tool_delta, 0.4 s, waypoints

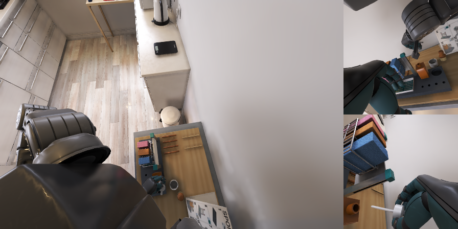R -55 674 -100, 62 78 -1, 39 -30 87, 24, tips 15 26 124, 23 65 126, 6 65 125, -10 43 56. L -343 644 -129, 20 98 5, -82 20 -53, 52, tips 15 -13 125, 23 -81 126, 7 -80 125, -10 -40 66. Base. Camera 888, 0 92 39, 100 0 0

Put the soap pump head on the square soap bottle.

R525492458487473450485t502523492i498486496m500490496r500500500 L500500500500500500501m500501500r500500500 B500500500
